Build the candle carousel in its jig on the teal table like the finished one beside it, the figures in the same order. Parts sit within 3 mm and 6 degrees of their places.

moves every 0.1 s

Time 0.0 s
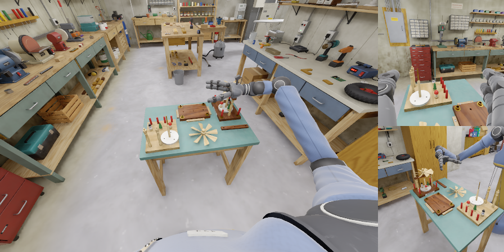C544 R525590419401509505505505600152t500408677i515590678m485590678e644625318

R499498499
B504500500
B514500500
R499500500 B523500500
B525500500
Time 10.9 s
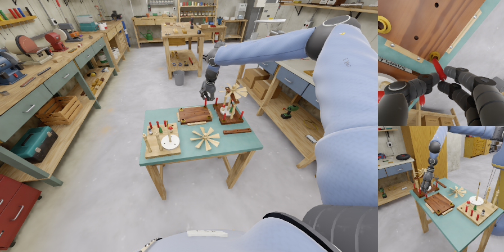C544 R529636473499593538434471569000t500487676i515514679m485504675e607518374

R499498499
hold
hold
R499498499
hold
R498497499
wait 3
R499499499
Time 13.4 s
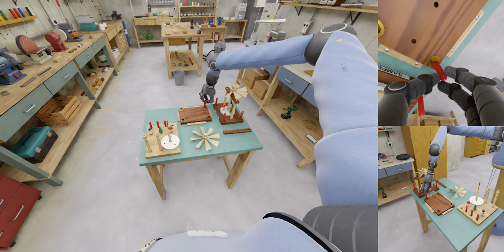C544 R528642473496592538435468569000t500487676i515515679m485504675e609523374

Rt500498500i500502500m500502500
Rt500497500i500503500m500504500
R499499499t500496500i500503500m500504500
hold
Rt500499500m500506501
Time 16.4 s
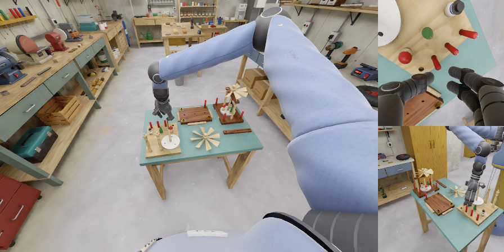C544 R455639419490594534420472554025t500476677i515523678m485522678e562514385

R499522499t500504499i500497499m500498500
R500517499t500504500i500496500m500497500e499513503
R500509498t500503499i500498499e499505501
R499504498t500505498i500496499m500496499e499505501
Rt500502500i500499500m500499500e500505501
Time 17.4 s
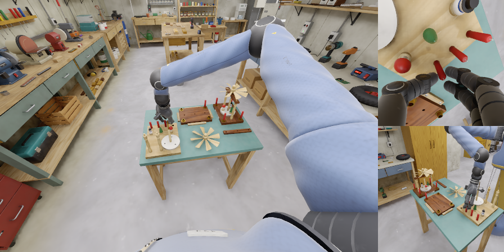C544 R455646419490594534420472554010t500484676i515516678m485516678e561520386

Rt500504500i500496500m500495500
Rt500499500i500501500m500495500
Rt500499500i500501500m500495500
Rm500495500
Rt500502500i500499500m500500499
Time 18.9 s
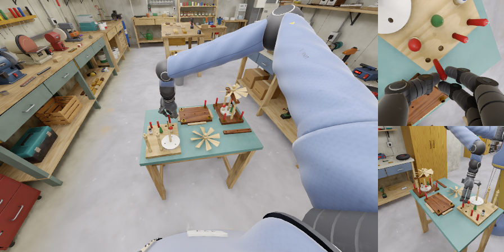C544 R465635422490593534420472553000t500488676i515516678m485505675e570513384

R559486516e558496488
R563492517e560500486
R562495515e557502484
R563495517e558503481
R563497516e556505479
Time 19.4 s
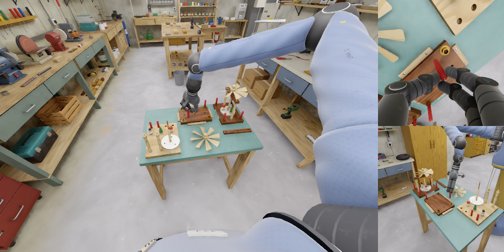C544 R499631432490593534420472554000t500488676i515516678m485505675e601511375

R563500516e553507478
R562501516e548508478
R558501515e544509478
R549502512e536509481
R536504509e526509486
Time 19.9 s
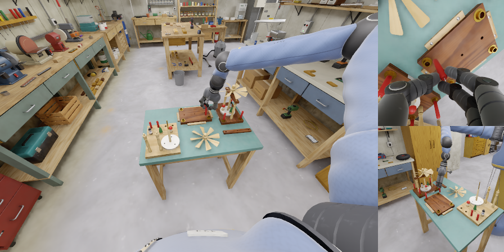C544 R529633440490594534420472554000t500488676i515516678m485505675e625515364

R522505506e515507492
R510505502
R502503500
R499502499
hold
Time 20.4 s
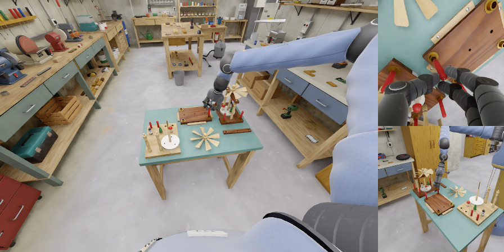C544 R533636442490594534420472554000t500488676i515516678m485505675e629517362

hold
hold
R499499498500499500500
R499501498
R500503498
R500504498
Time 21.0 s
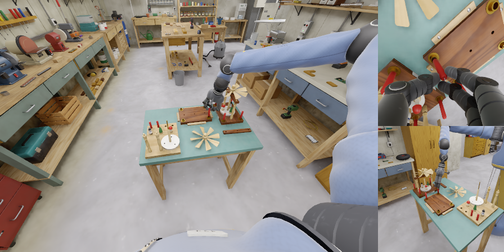C544 R533636441490594534420472553000t500488676i515516678m485505675e629517362

R500504498
R500504499
R500504499501500501500
R500504498501500502500
R501504498501500502500
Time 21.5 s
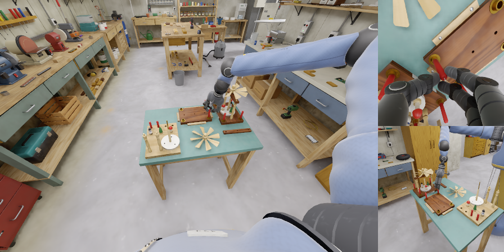C544 R533639441489593534420471553000t500488676i515516678m485505675e631520361

R501504499500500502500
R500504499
R499503499
Ri500491497
hold
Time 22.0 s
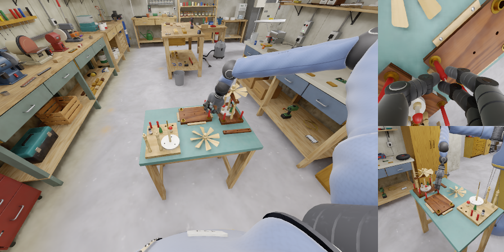C544 R534642441487593534421469553000t500488676i515516678m485505675e632522361

hold
Rt500503499i500495498
Rt500501500i500499500
Rt500499500i500501500m500502500
Rt500497500i500502500m500503500
Rt500496500i500503500m500504500
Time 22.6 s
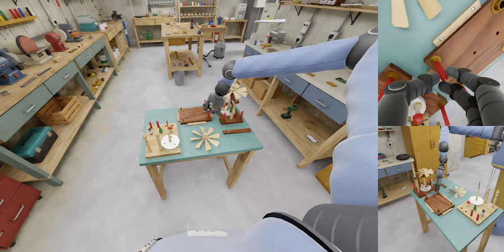C544 R534642441487593534421469553004t500486676i515518678m485506675e632522361

hold
Rt500498500m500503501
Rt500498501i500498500m500506502
R499491499t500492500i500503499m500513502
R499477499i500503500m500512502e501490497
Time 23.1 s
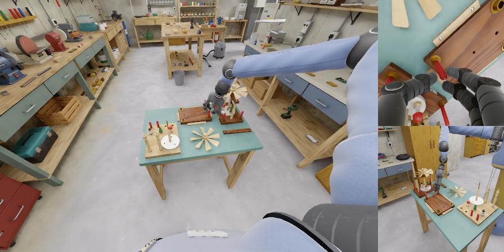C544 R534641441487593534421469553012t500482677i515519678m485513677e632521361

R495463498t500494500m500510501e500482496
R488455496e495479498
R475457493500501499500e486478504
R458467490501502499500e472482514
R445477487e460485521
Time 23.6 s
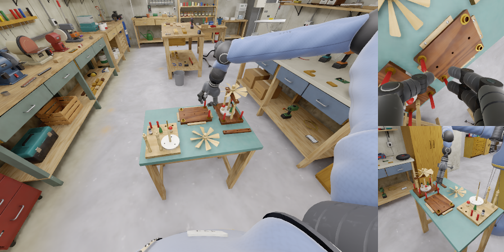C544 R520621438488593536422469554024t500476676i515522678m485523678e626510362

R440488484500502499500e453488524
R439495484500502499500e451492524
R439501483501502499500e447496524
R440505483e444500523
R440508483501501499500e444502521
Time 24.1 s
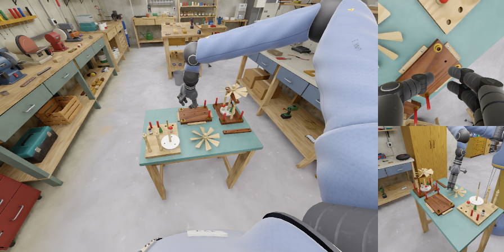C544 R489621429491593537423470556024t500476676i515522678m485523678e599505374

R440510484501502499500e441505520
R440513484e439508518
R440515483500501499500e440509515
R441516483501501500500e439511512
R444516484501502500500e443513509
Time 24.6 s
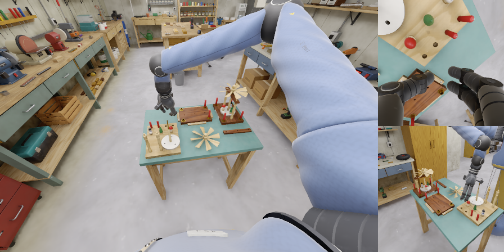C544 R458629421493592538424471558024t500476676i515522678m485523678e565507383

R451515486e450516507
R462514489e460513504
R474512492501500500500e474512503
R485508495e484510502
R494502497
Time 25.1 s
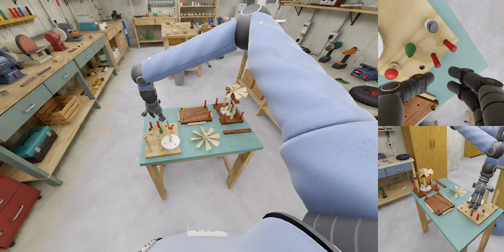C544 R443636417494592538425471559024t500476676i515522678m485523678e546512384

hold
hold
R499499499
hold
hold
R500499499
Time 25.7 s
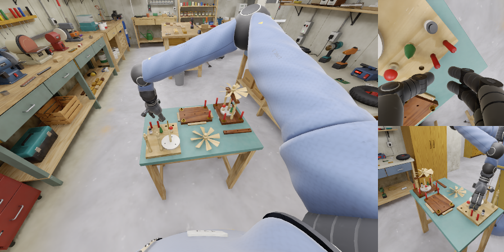C544 R443636417494592538425471559024t500476676i515522678m485523678e546513384

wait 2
R499499499
hold
R499500499
R499509498
R499518498t500503500i500498500m500497500
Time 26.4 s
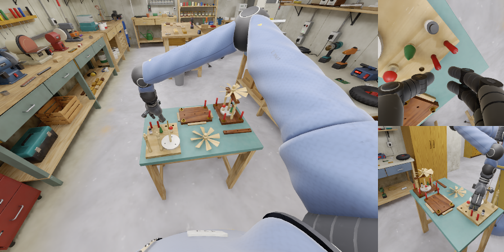C544 R443639417494592538425471559024t500476676i515522678m485523678e546514385

R499521498t500502499i500498499m500498499
R499517499t500502500i500497500m500498500
R499510499500500500500t500501500
R500504498t500504499i500497499m500498499
R500500498t500499500i500499500m500501500
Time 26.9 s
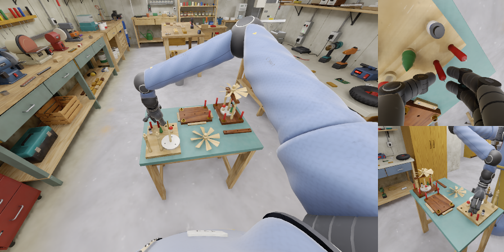C544 R443646417494592538425471559017t500480676i515519678m485520677e545520386

Rt500503499i500497499m500498499
R499499499t500500501i500499501m500500501
Rt500503501i500496501m500497501
Rt500503501i500496501m500497501
Rt500504500i500495500m500496500
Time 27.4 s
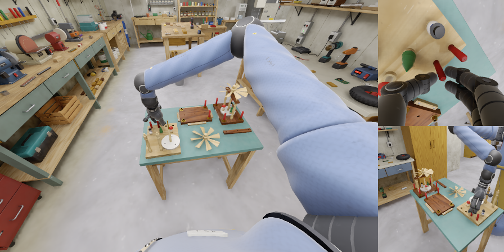C544 R443646417494592538425471559012t500482677i515515679m485518678e545520386

Rt500505500i500494499m500495500
Rt500505500i500494499m500495500
Rt500499500i500499500m500495500
Rt500499499m500495500
Rm500495500
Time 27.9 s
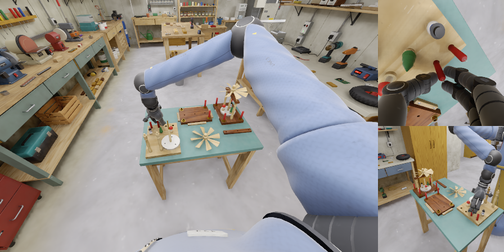C544 R443646417494592538425471559007t500483677i515514679m485511678e545520386

Ri500499499m500495500
Rt500504499i500496498m500499499
Rt500507498i500494498m500498498
Rt500510496i500492497m500497497
Rt500508497
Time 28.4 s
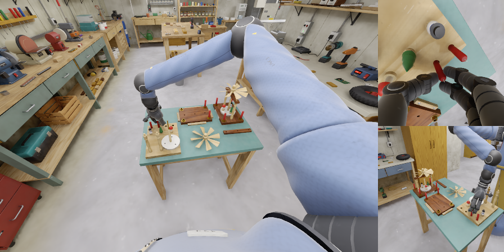C544 R443646417494592538425471559002t500485676i515513678m485507676e545520386

Ri500491497
hold
Rm500499500
R499497499e500499500
R499489499e501494499
R501480501e504489498
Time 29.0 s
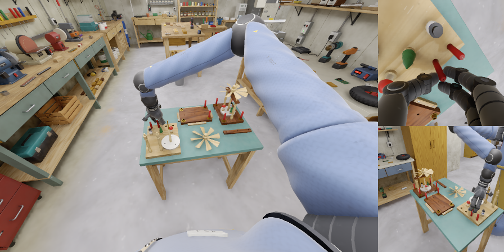C544 R443643417494592538425471559001t500485676i515513678m485505675e545518386

R511479513e514489498
R522482528e525493499
R531486539e532498500
R535490544e535499499
R537492547e532502499
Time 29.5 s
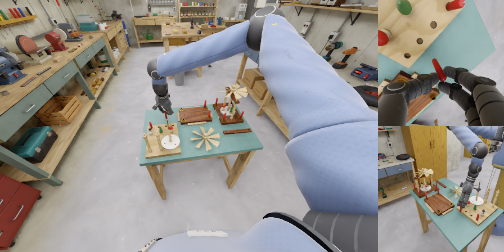C544 R457636435494592538425471559001t500485676i515513678m485505675e557513385

R537492547e531502498
R537492547e527502498
R536494546e524504498
R533496541e519506499
R528498535e513507500
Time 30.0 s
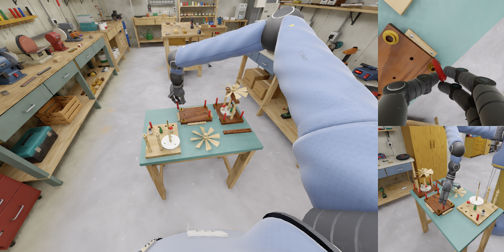C544 R476634459494593537425471559001t500485676i515513678m485505675e571514384

R520500525
R513502516
R506503507
R501504501
R499503499
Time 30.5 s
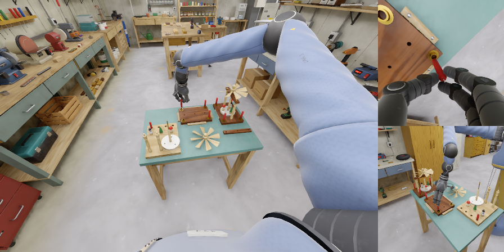C544 R481636466494592538425471559001t500485676i515513678m485505675e574517384

R499501498
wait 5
R499498499
hold
hold
hold
R498500498t500506498i500490496
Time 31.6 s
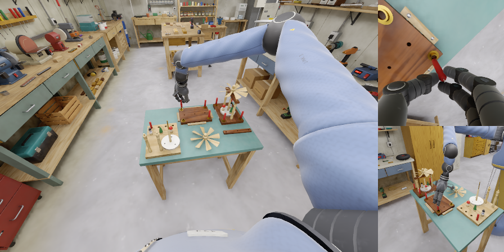C544 R481636466494592538425471559001t500485676i515513678m485505675e574517384

R497502498
R497503498
R498504498
R499504498
R500504499
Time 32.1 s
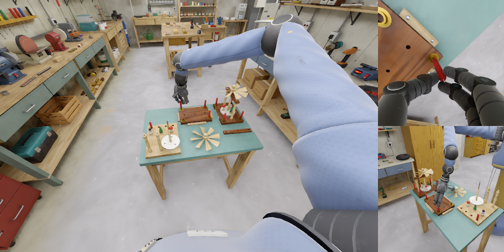C544 R480639465494592538425471559001t500485676i515513678m485505675e573519384

R500504499500500502500
R499498499500500500500
R499498499
hold
hold
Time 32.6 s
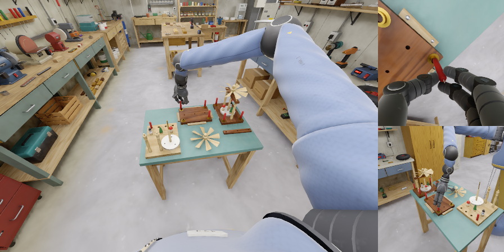C544 R480639466494592538425471559001t500486676i515513678m485505675e573519384

hold
hold
R499498499
R499496499
R499494499
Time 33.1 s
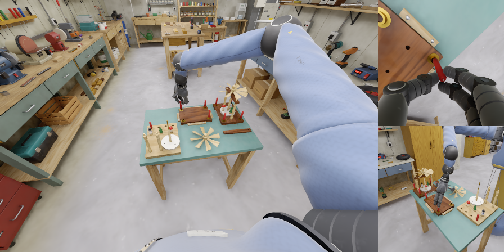C544 R480639466494592538425471559001t500486676i515513678m485505675e573519384

R501494499
R502495499
hold
hold
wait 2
R500499498
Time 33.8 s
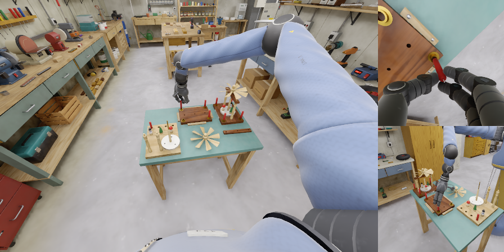C544 R480638466494592538425471559001t500486676i515513678m485505675e574518384

R500501498
R500503499
R500504499
R499505499500500499500
R499505499
